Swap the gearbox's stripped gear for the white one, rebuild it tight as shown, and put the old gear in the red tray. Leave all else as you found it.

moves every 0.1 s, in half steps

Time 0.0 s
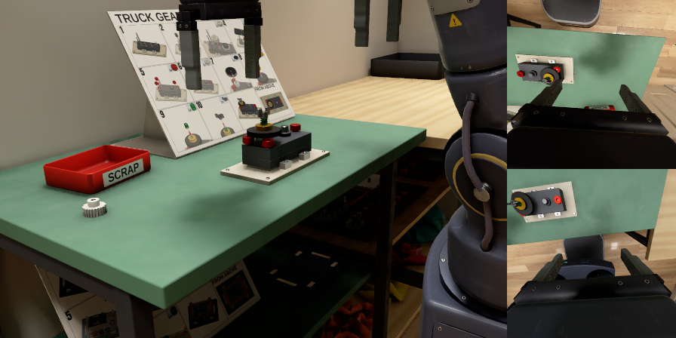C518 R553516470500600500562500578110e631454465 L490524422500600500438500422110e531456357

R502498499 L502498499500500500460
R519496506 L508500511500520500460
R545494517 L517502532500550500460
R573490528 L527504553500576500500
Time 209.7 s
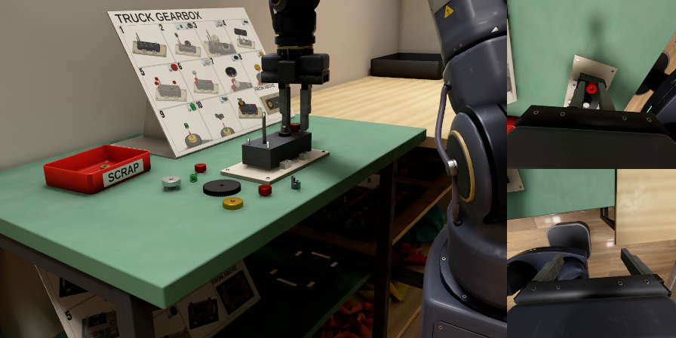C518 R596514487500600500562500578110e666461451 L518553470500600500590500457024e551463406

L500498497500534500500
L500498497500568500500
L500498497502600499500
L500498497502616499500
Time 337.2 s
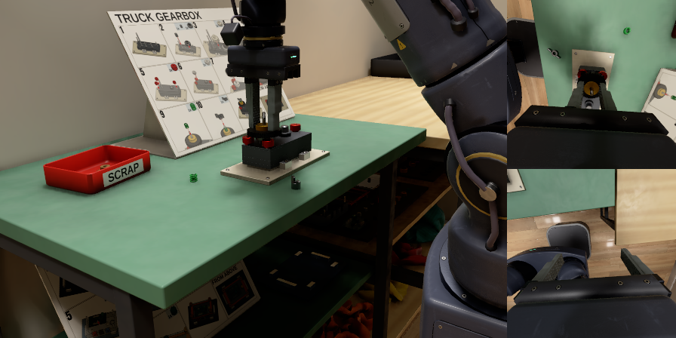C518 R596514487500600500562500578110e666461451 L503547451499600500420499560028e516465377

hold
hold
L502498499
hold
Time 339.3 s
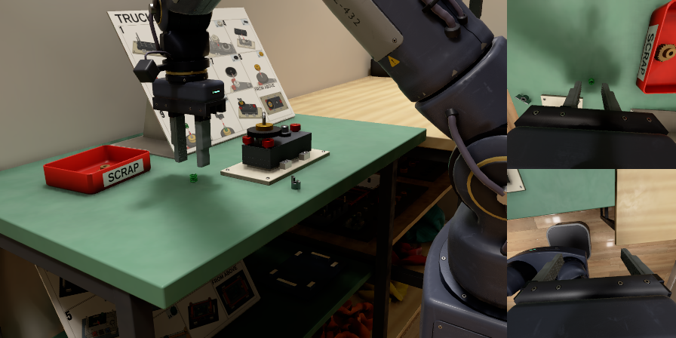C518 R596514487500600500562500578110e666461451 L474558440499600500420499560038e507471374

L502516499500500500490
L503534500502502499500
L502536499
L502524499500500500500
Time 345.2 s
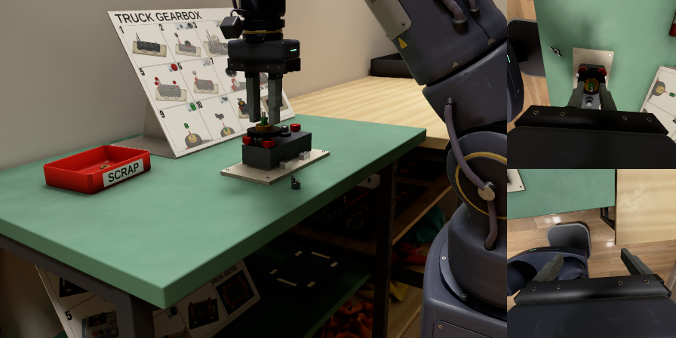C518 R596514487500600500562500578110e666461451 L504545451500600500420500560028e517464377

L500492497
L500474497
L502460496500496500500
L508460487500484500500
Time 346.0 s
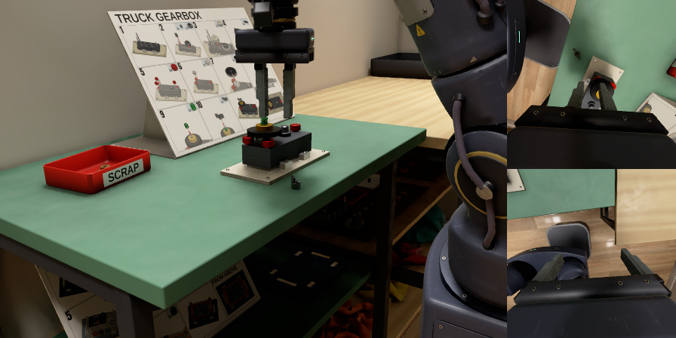C518 R596514487500600500562500578110e666461451 L509542441500600500403500525028e523459369

L531554435500432500500
L529562441500432500500
L524558455500440500500
L517550470500454500500
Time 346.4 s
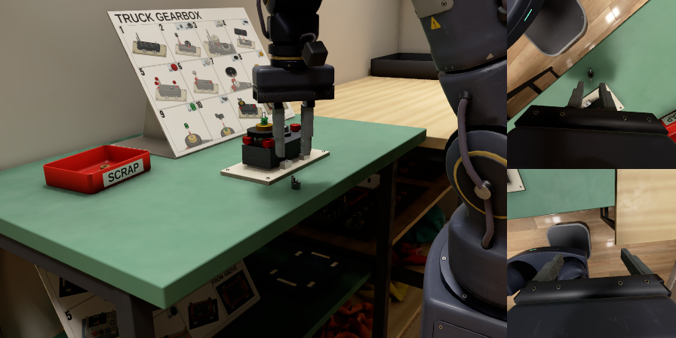C518 R596514487500600500562500578110e666460451 L514554430500600500402499479028e527457363

L508534484500470500500
L502516493500486500500
hold
hold
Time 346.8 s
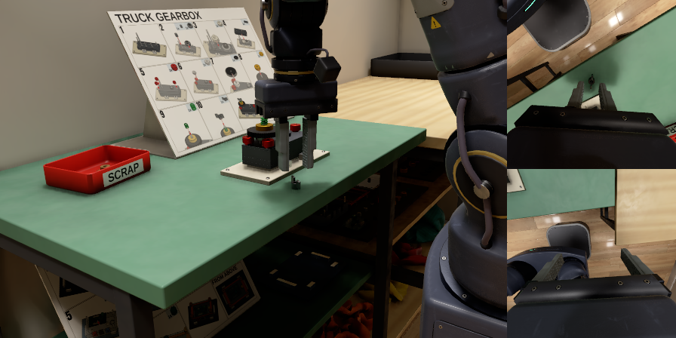C518 R596514487500600500562500578110e666460451 L515558429499600500405499470028e527457364

L500518497500498500500
L500536497
L502538499502498499500
L502526499
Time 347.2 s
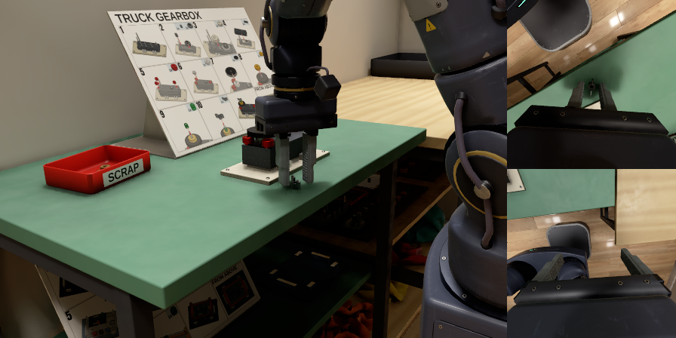C518 R596514487500600500562500578110e666461451 L515564429500600500405500469028e525458367

L500512497
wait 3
L502500499500500500481
hold
hold
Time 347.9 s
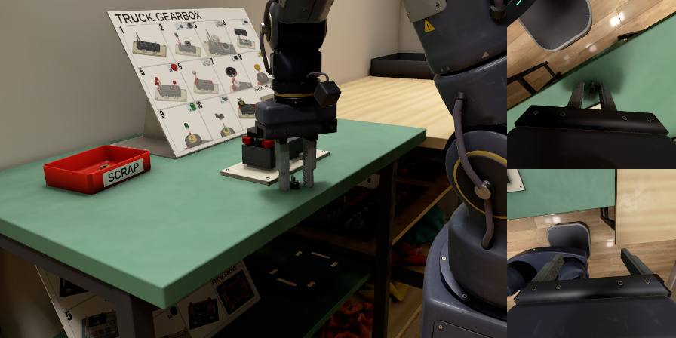C518 R596514487500600500562500578110e666461451 L515565428500600500405500468028e525458367

hold
hold
hold
L500494500
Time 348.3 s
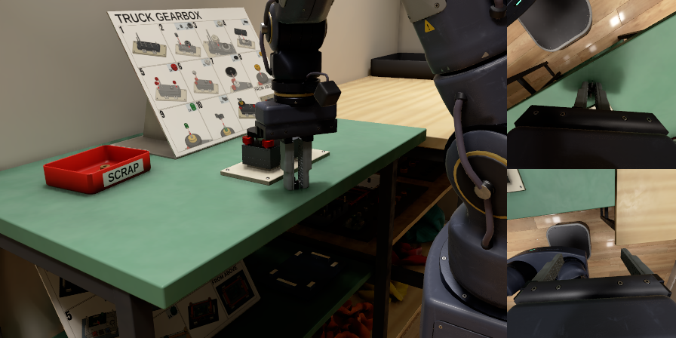C518 R596514487500600500562500578110e666461451 L515565428500600500405500468013e525458367

L500486500
L500468503500500500490
L498442507
L490424517
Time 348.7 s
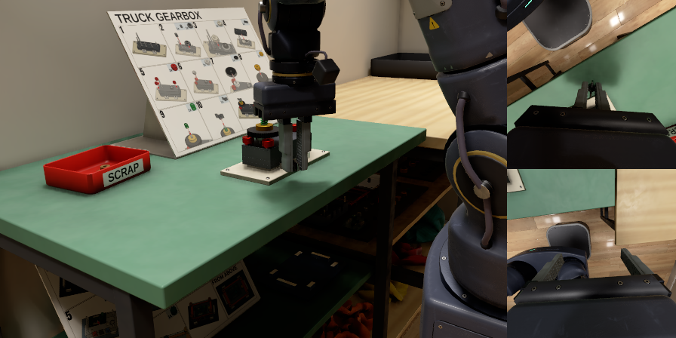C518 R596514487500600500562500578110e666460451 L514556430500600500405500468013e527457365

L483420530
L479424545
L473430555
L470440560
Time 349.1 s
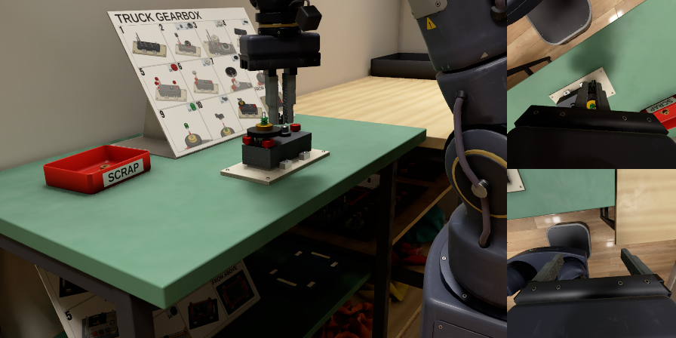C518 R596514487500600500562500578110e666461451 L509541440500600500405500468013e527457367

L469454563
L473474555
L481498539
L488512521
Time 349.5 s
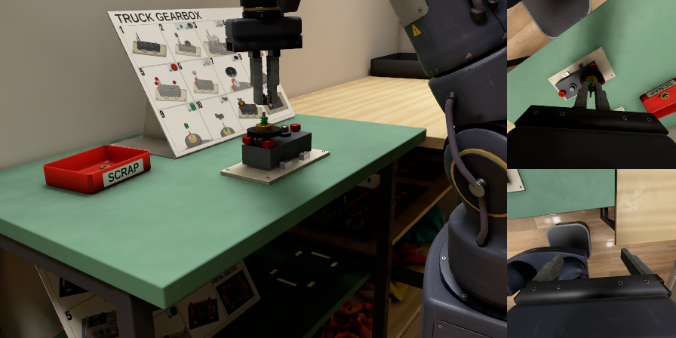C518 R596514487500600500562500578110e666461451 L504537450500600500405500469013e524460376

L496514508
L500510500
L500504497
hold
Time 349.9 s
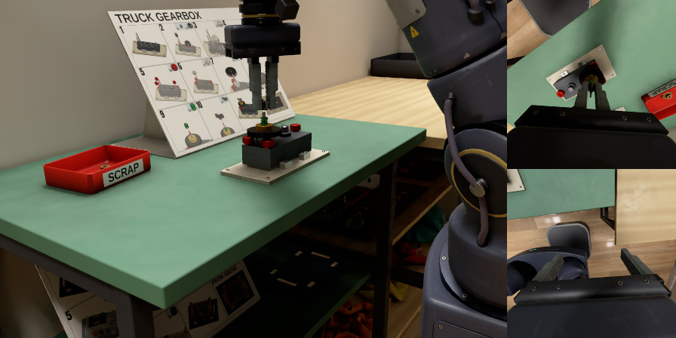C518 R596514487500600500562500578110e666461451 L504539451500600500405500468013e523461377

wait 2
L502500499
L502504499
L500508497
L500508497
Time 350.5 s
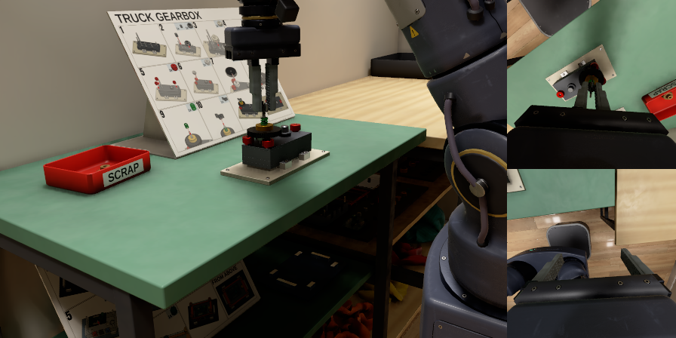C518 R596514487500600500562500578110e666461451 L504540451500600500405500468013e523461378

L500508497
L502508499
hold
L500504497
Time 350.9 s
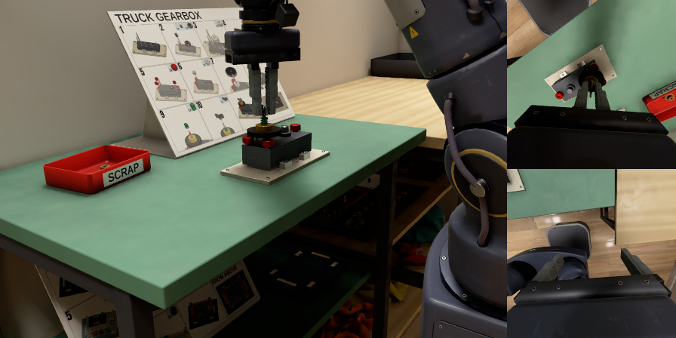C518 R596514487500600500562500578110e666460451 L504541451500600500405500468013e522461378

hold
hold
L502504499500546500500
L500504500498592501500
L500504500500614500500
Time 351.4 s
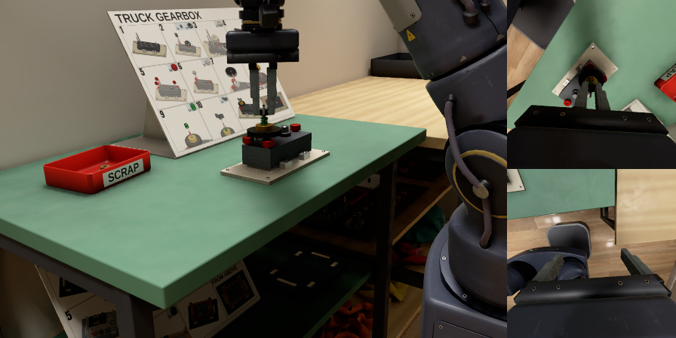C518 R596514487500600500562500578110e666460451 L503541451500600500400500509013e521462378

L500504500500610500500
L500504500500572500500
hold
hold
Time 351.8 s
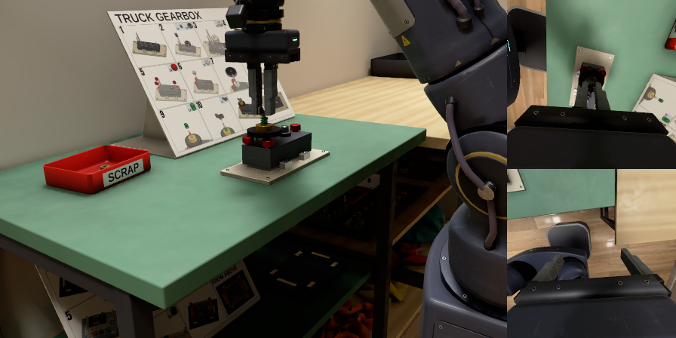C518 R596514487500600500562500578110e666460451 L503541451500600500413500549013e518463377

hold
L502498499
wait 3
L502500499500500500523
hold
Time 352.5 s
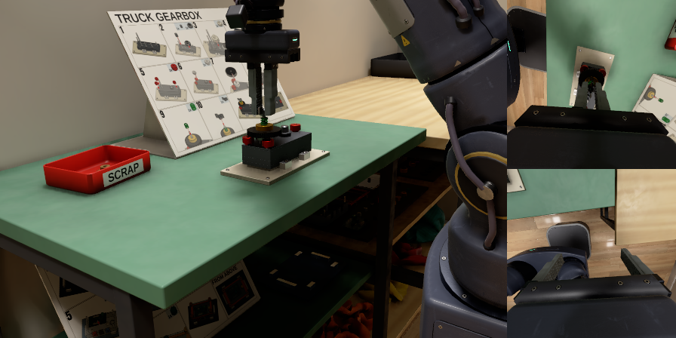C518 R596514487500600500562500578110e666461451 L503541451500600500413500549014e518463377

hold
hold
L500498497
hold
L506498501500498500500
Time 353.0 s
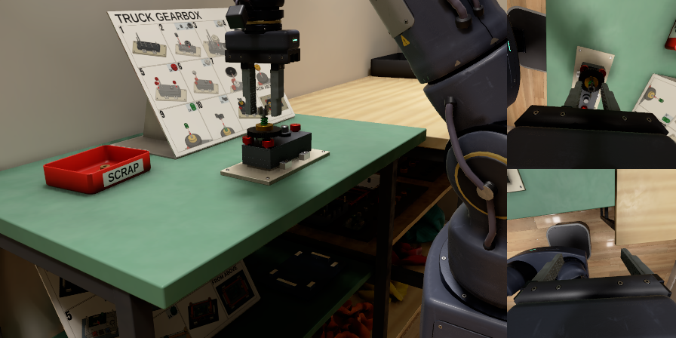C518 R596514487500600500562500578110e666461451 L503541451500600500413500549036e518463377

L516500508500494500500
L525500514500488500500
L528500514500486500500
L528500511500486500500
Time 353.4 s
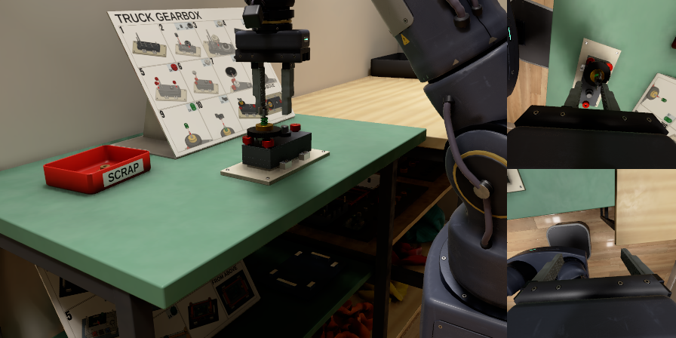C518 R596514487500600500562500578110e666461451 L508542454500600500409500542036e519463379

L527500503500486500500
L527498493501486502500
L523498481500486500500
L515498474500486500500
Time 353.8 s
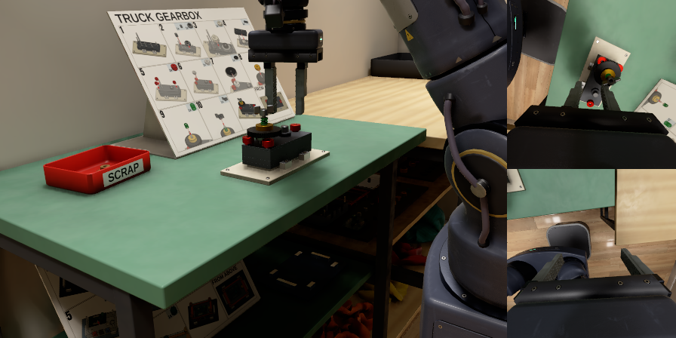C518 R596514487500600500562500578110e666461451 L513542452500600500405500532036e522461378

L505500466500486500500
L497500465500486500500
L487498465499486498500
L480498473500486500500
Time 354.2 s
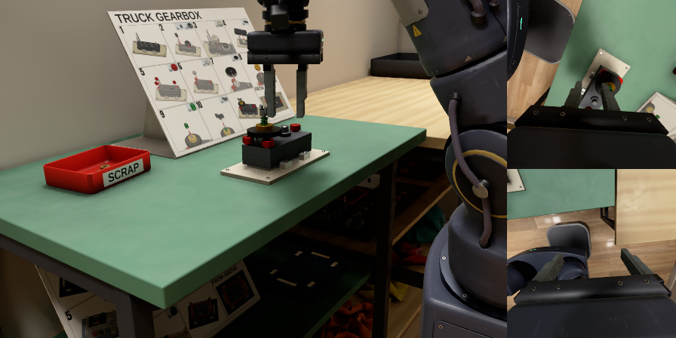C518 R596514487500600500562500578110e666461451 L512542446500600500403500522036e523459373

L474500485500486500500
L472498496500486500500
L473498507500486500500
L477498519500486500500
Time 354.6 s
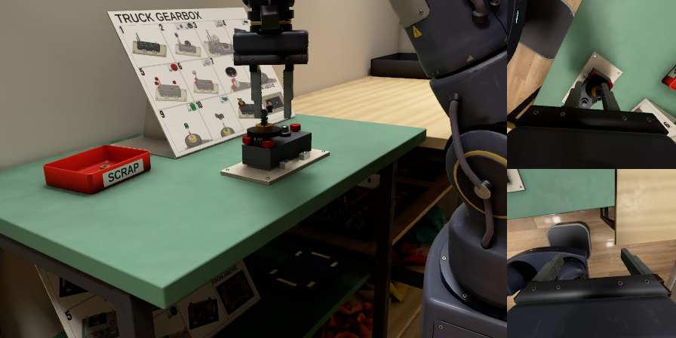C518 R596514487500600500562500578110e666461451 L506542446500600500401500512036e522460372

L485500531500486500500
L493500530501488502500
L497500520
L499498506
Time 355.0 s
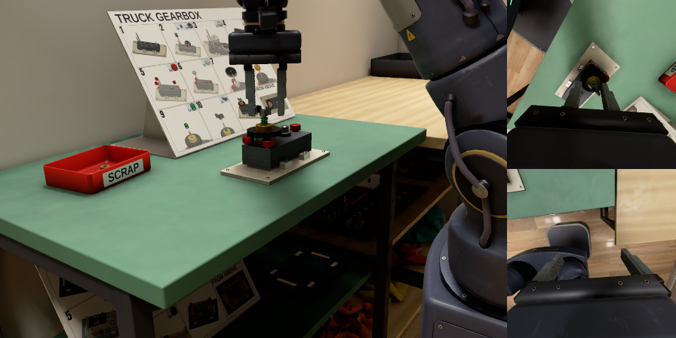C518 R596514487500600500562500578110e666461451 L505542451500600500400500505036e521462377

hold
hold
L507500512500498500500
L514502529500496500500
L523502531500494500500
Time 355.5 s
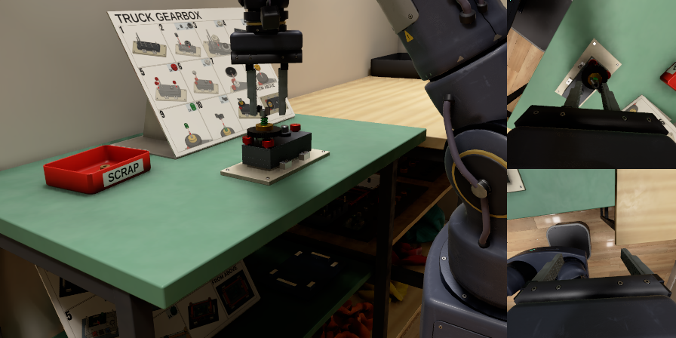C518 R596514487500600500562500578110e666461451 L506542454500600500400500504036e521462380

L529500519500494500500
L531498502500494500500
L532498489500496500500
L527498475500496500500
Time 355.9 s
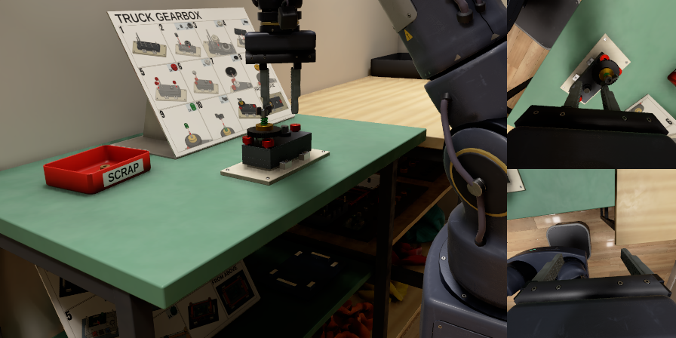C518 R596514487500600500562500578110e666461451 L511542456500600500400500500036e523462381

L518498464500494500500
L505498459500494500500
L495498459500494500500
L482500466499494498500
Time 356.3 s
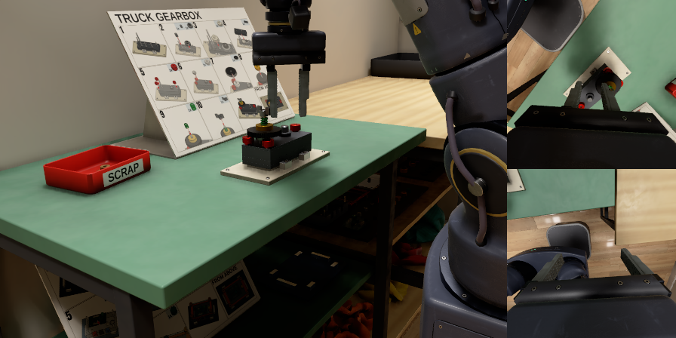C518 R596514487500600500562500578110e666461451 L513542449499600500400499496036e525459375

L473500477499494498500
L470500493500494500500
L469498505500494500500
L473498520500494500500
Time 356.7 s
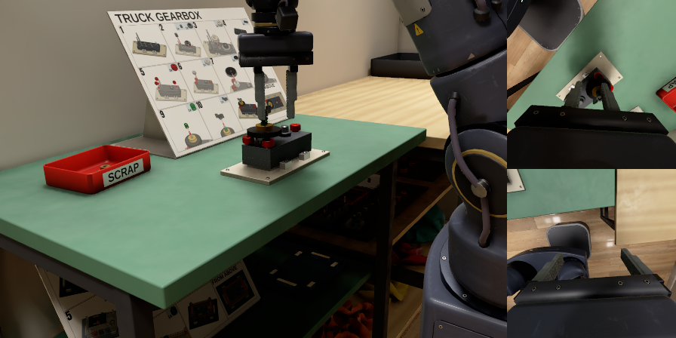C518 R596514487500600500562500578110e666461451 L508542447500600500400500492036e523460374

L479500533
L493500540501496502500
L505498541501494502500
L517498532500494500500
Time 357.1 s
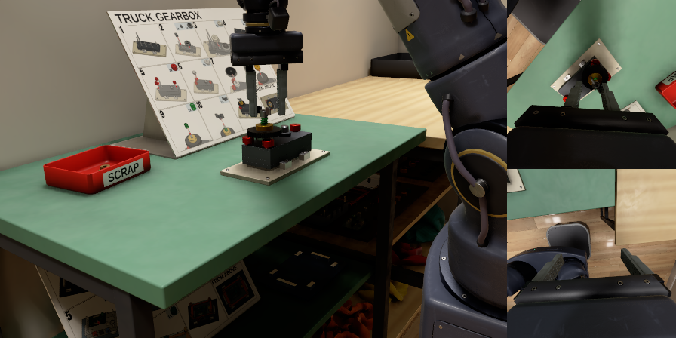C518 R596514487500600500562500578110e666461451 L505542455500600500401500488036e522462381

L524498522500494500500
L530498507
L535498494501496502500
L532498479500494500500
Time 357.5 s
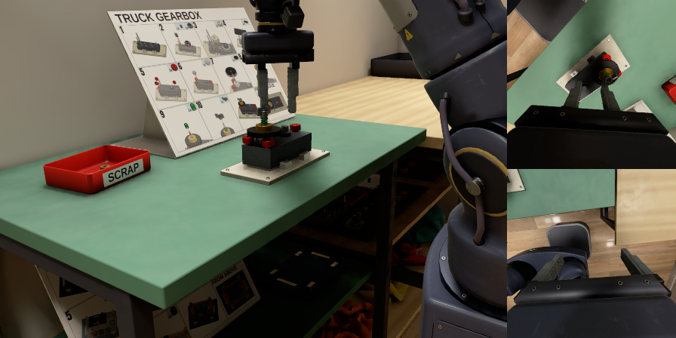C518 R596514487500600500562500578110e666461451 L511542457500600500401500485036e523462383

L523498468500494500500
L510500460500494500500
L501500457
L487498465500494500500
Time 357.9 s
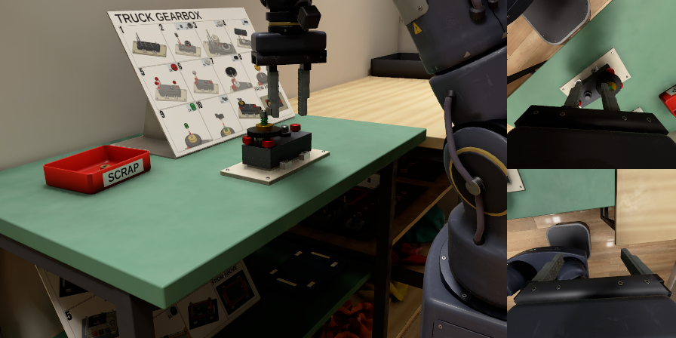C518 R596514487500600500562500578110e666461451 L514542450500600500402500481036e525459377

L475498473500494500500
L470498487500494500500
L468500501500494500500
L469500518500494500500
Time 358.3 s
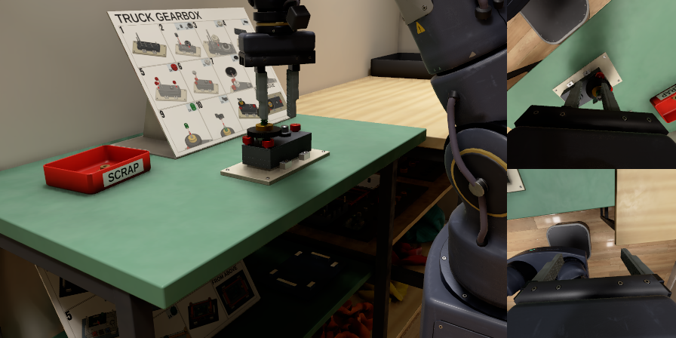C518 R596514487500600500562500578110e666460451 L508542448500600500403500477036e524459375

L476500528500496500500
L487498537500496500500
L498498541500494500500
L512498536500494500500
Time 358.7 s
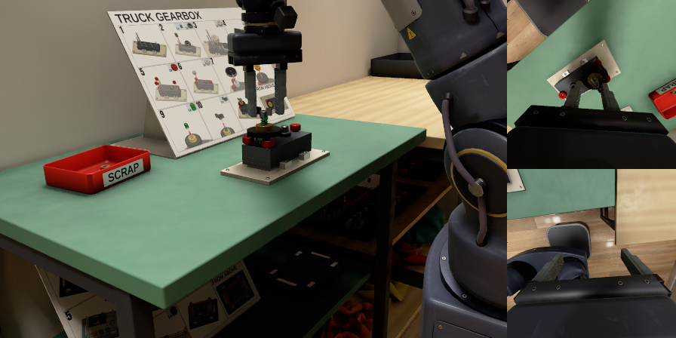C518 R596514487500600500562500578110e666461451 L505542455500600500404500473036e522462382

L522498526501494502500
L530498510501496502500
L534498499500496500500
L532500483500496500500
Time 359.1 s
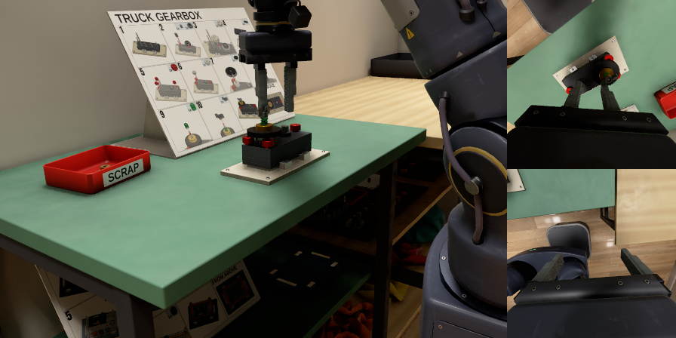C518 R596514487500600500562500578110e666461451 L510542458500600500405500470036e524462384

L526500471500494500500
L516498461500494500500
L507498460499494498500
L493498463500494500500
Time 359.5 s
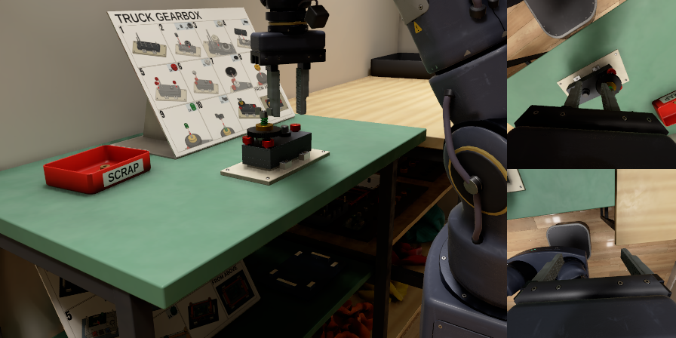C518 R596514487500600500562500578110e666461451 L514542452500600500406500466036e526459378

L480500470500494500500
L472500483500494500500
L466500495500494500500
L467498512500496500500
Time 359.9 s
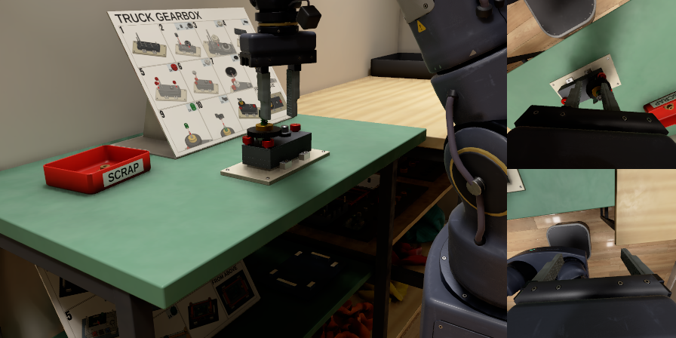C518 R596514487500600500562500578110e666460451 L509542448500600500407500462036e525459376

L471498521500496500500
L483498518
hold
hold
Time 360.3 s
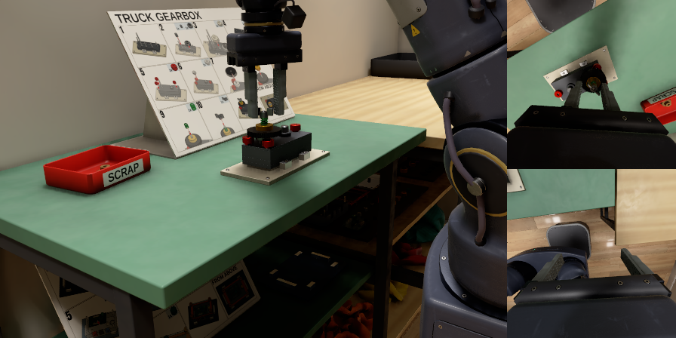C518 R596514487500600500562500578110e666461451 L504542452500600500408500460036e524461379

L502500499
L502500499500500500474
L498500497
L494498495
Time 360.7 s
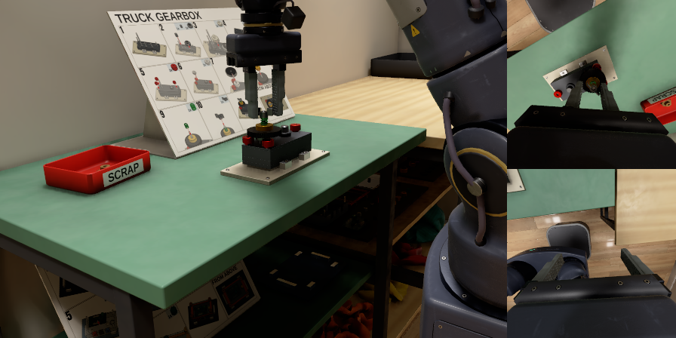C518 R596514487500600500562500578110e666461451 L503542451500600500408500460026e524461379

hold
hold
hold
L502498499500504500500
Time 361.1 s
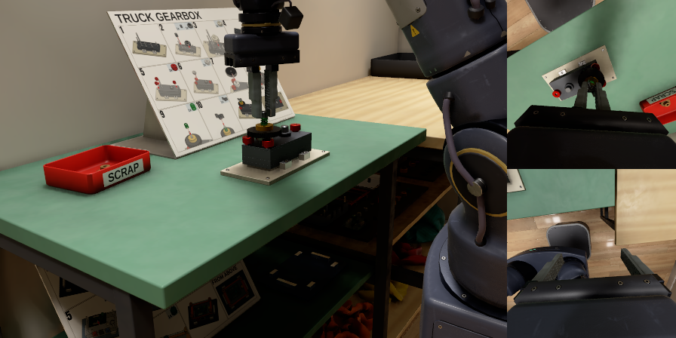C518 R596514487500600500562500578110e666461451 L503542451500600500408500461013e523461379

L502498499500522500496
L502498499500542500504
L502498499500552500500
L500498497500556500500
